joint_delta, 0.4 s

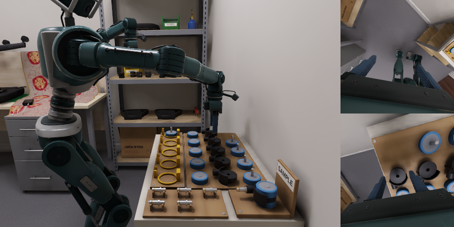R joints 84 40 -102 72 -89 73 -123, 554 -280 50, 0 1 -100, -43 -91 -1, 63. L joints 116 59 -89 126 114 -100 69, 331 217 301, 0 0 -100, 0 -100 0, 110. Torso joints 403. Base. Camera 11 -1088 387, 37 89 -28, 92 -39 -2

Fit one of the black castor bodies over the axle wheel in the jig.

R477492497485492478492500 B500500500
